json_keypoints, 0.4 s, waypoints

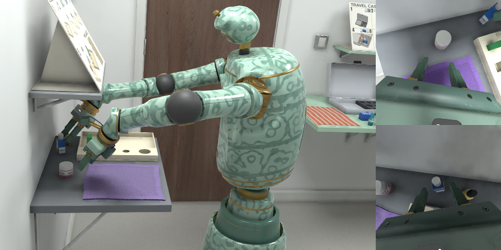R 730 29 66, 56 33 -76, 52 -86 1, 54. L 601 250 69, 54 -20 -82, -35 -94 1, 49. Base. Camera 298 1506 679, -1 -94 -34, -100 -2 8
{"right": {"points": [662.8, -10.7, 157.9, 710.4, 60.5, 66.1, 748.6, -2.8, 66.6]}, "left": {"points": [537.2, 274.8, 167.7, 589.3, 217.9, 69.5, 613.5, 282.8, 69.1]}, "base": [0.0, 0.0, 0.000]}

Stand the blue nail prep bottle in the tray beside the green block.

{"right": {"points": [685.8, 2.3, 140.3, 734.1, 72.1, 48.6, 770.7, 12.9, 49.3]}, "left": {"points": [537.1, 275.1, 167.7, 589.3, 218.1, 69.6, 613.5, 282.9, 69.2]}, "base": [0.0, 0.1, 0.000]}
